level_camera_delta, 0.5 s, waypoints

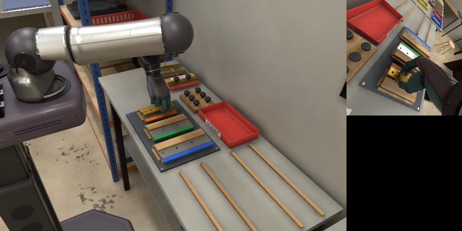R -45 652 911, -6 98 17, 43 18 -89, 19, tips 15 30 125, 24 64 125, 7 65 125, -10 43 56, -22 42 51. Base. Camera 1552, 0 61 79, 100 0 0

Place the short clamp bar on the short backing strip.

R500506500498498501485t501515495i499491497m500494498r500500500l501499501 B500500500
